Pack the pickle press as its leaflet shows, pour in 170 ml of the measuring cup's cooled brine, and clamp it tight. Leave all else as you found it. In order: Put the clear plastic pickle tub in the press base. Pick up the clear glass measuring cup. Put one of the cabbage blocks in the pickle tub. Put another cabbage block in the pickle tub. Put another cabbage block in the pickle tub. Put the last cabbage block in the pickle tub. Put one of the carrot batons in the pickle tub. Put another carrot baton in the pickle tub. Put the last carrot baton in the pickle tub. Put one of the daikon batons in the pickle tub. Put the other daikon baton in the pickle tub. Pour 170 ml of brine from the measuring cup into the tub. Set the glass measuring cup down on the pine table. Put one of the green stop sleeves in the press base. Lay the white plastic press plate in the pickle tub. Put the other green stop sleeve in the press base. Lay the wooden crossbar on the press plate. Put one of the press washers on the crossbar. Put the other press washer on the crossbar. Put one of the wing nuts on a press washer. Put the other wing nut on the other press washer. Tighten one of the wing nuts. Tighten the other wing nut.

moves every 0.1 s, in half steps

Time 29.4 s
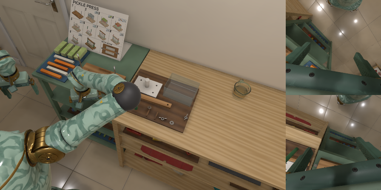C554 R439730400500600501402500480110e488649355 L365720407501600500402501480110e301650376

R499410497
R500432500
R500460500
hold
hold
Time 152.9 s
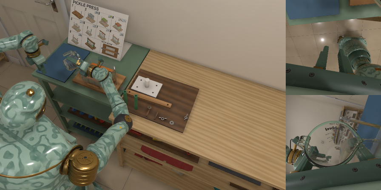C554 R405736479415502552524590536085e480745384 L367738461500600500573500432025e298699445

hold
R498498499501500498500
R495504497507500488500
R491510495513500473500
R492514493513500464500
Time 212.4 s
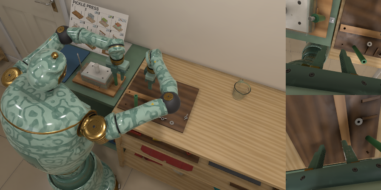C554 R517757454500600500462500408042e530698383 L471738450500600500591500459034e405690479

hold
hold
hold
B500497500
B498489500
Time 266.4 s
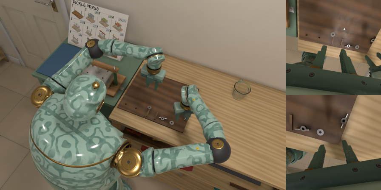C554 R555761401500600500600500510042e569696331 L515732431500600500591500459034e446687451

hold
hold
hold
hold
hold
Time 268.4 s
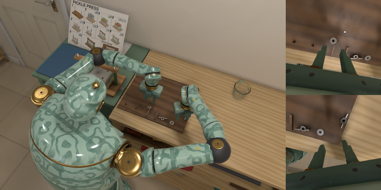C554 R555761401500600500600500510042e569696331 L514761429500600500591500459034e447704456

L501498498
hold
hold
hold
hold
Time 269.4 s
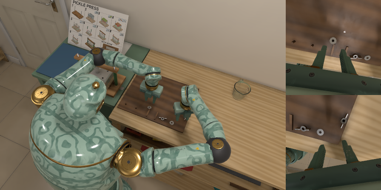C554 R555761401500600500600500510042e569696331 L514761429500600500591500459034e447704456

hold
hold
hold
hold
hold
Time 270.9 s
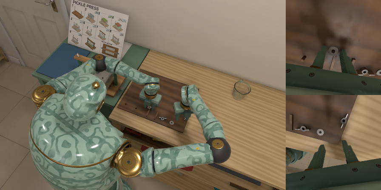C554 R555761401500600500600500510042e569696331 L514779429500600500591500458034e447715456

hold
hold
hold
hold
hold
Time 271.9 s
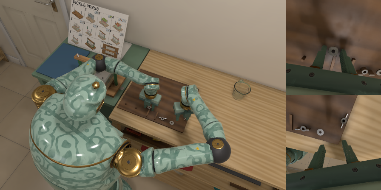C554 R555761401500600500600500510042e569696331 L514779429500600500591500459034e447715456

hold
hold
L500502500
hold
hold
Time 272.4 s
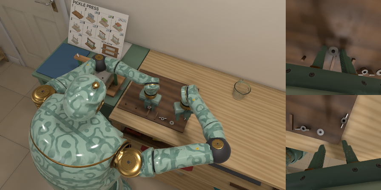C554 R555761401500600500600500510042e569696331 L514779429500600500591500459034e447716456

hold
hold
hold
L498502499500500500466
hold
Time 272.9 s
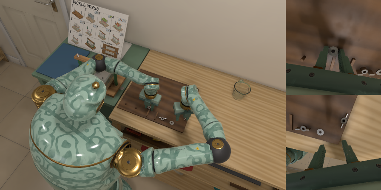C554 R555761401500600500600500510042e569696331 L514779429500600500591500458023e447716456

hold
hold
R497498501
R477498508 L500490500
R456500519 L496472503
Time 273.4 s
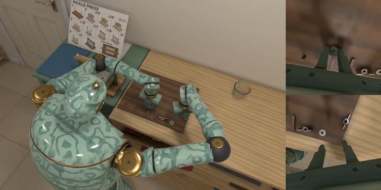C554 R552761402500600500600500510042e569696332 L514778429500600500591500458022e447715456

R450500521 L481446515
R456498517 L460426528500502500500
R474498511 L444422540500504500500
L430424549499506502500
R498500499 L425428555499506502500
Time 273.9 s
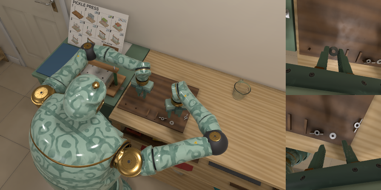C554 R545761406500600500600500510042e568695338 L501759439501600500590499455022e435704464

L425430555499504502500e420462534
L425428555501504503500
L425428555501506503500
L425428555499506502500
L422428556499506502500
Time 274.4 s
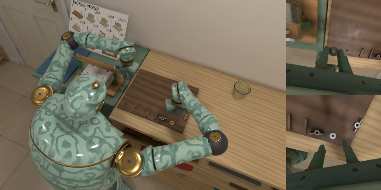C554 R545761406500600500600500510042e568696338 L481741454501600500587499451022e413693471

L421434557499506502500
L418442558499506502500
L414462562500506500500
L409482567502506501500
L406492569501506503500
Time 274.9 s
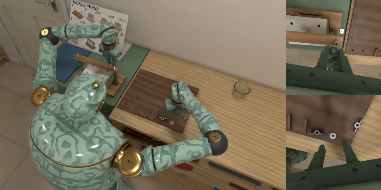C554 R545761406500600500600500510042e568696338 L459731470500600500584500446022e389687471

L407496566499506502500
L424498552500506500500
L445500538
L471498520
L489498508
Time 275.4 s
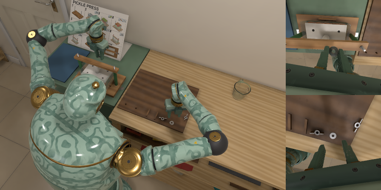C554 R545761406500600500600500510042e568696338 L444730481501600500583499444022e374689469

hold
hold
hold
hold
hold
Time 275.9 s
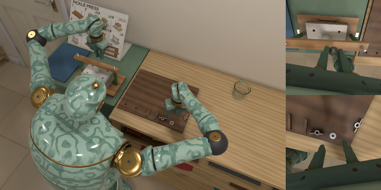C554 R545761406500600500600500510042e568696338 L444730481500600500583500444022e374689468

hold
hold
hold
hold
hold
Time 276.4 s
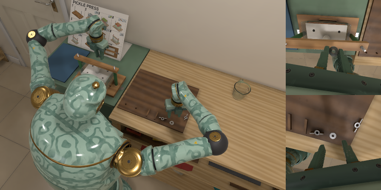C554 R545761406500600500600500510042e568696338 L444730481500600500583500444022e374689468

hold
hold
hold
hold
hold
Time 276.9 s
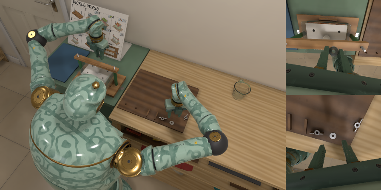C554 R545761406500600500600500510042e568696338 L444730481500600500583500444022e374689468

hold
hold
R498516499500500500493
R498536499
R497554501
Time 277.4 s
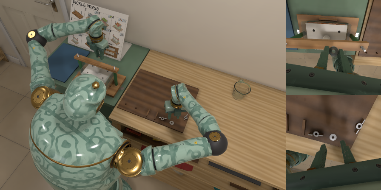C554 R545766406500600500600500510035e568697338 L444730481500600500583500444022e374689468

R496560500
R496554498
R498544499
R500532500
R500522500
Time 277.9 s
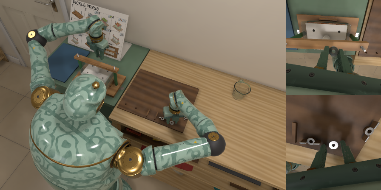C554 R544778406500600500600500510035e569704341 L444730481500600500583500444022e374689468

R498512499
hold
hold
L500500500
hold
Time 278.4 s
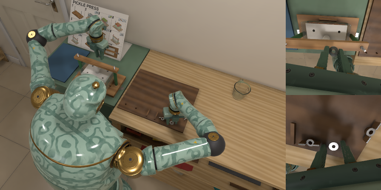C554 R544779406500600500600500510035e569705341 L444730481500600500583500444022e374689468

hold
hold
hold
hold
hold
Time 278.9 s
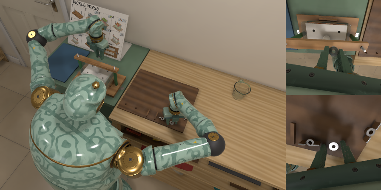C554 R544779406500600500600500510035e569705341 L444730481500600500583500444022e374689469

hold
hold
R499500497500500500465
hold
hold
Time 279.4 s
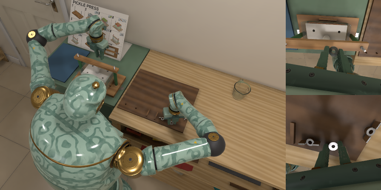C554 R544779406500600500600500510022e569705340 L444730481500600500583500444022e374689469

R500500500
R500498500
R500488500
R499472502 L499500502
R484452512500506500500
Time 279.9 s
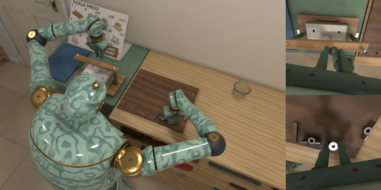C554 R544776406500600500600500509022e569704340 L444730481500600500583500444022e374689469

R468438526500514500500
R450434541500520500500
R438440551500524500500
R434444555500526500500
R433444557500526500500e466468568
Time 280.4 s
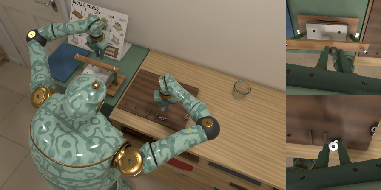C554 R529759418500600500599500489022e564696353 L444731481500600500583500444022e374689469

R431444556500526500500e459464567 L501498498
R432444554500526500500e457470563
R432444554500526500500
R431444556500528500500
R434446555500526500500
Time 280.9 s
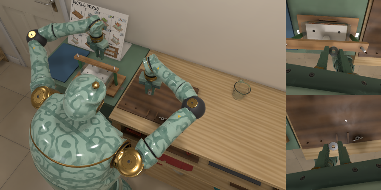C554 R511744434500600499593500464022e551688371 L444731481500600500583500444022e374689469

R433444557503526499500
R435446553503526499500
R436446552502526501500
R448458542500520500500
R463470530500514500500
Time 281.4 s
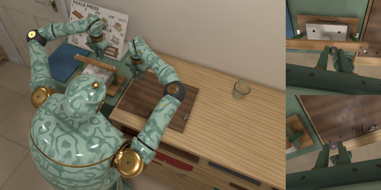C554 R496732446500600499584500446022e533681384 L444730481500600500583500444022e374689469

R480484516502508501500
hold
hold
R501498498
hold
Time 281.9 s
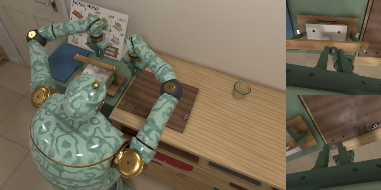C554 R494730448499600500582501443022e530681386 L444731481500600500583500444022e374689469

hold
hold
hold
hold
hold
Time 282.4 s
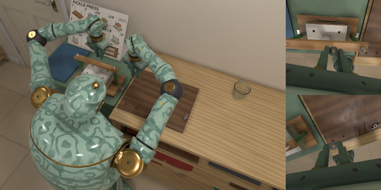C554 R494730448499600500582500443022e530681386 L444731481500600500583500444022e374689469

hold
hold
hold
hold
hold
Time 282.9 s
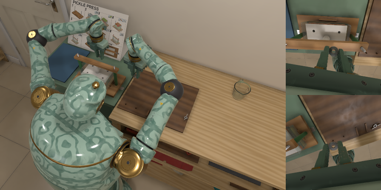C554 R494730448499600500582500443022e530681386 L444730481500600500583500444022e374689469

B500501502
B501508514
B502518532
R491500504499500497500 B503526546
B503530552
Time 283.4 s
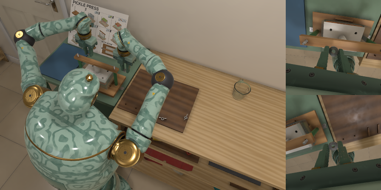C554 R480730457499600500587501450022e522681398 L428730486500600500587500451022e359689468

B503527547
B502518531
B501508514
hold
L504498497
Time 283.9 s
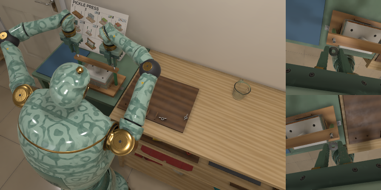C554 R463730467500600500591500459022e509680412 L408730491500600500591500459022e341689466

hold
hold
hold
hold
hold
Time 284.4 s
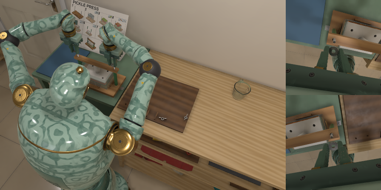C554 R463730467500600500591500459022e509681412 L408730491500600500591500459022e341689466

hold
hold
hold
hold
hold
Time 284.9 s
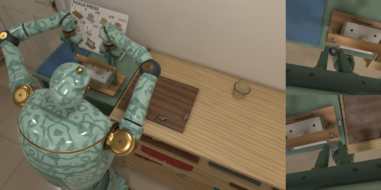C554 R463730467500600500591500459022e510681412 L408731491500600500591500459022e341689466

hold
hold
hold
hold
hold
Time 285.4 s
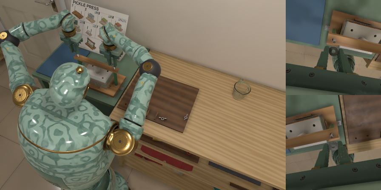C554 R463730467500600500591500459022e510681412 L408731491500600500591500459022e341689466

hold
hold
hold
hold
hold
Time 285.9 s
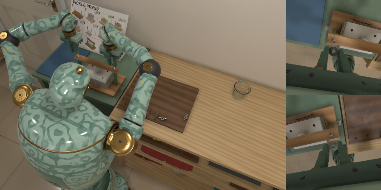C554 R463730467500600500591500459022e510681412 L408731491500600500591500459022e341689466

hold
hold
hold
hold
hold
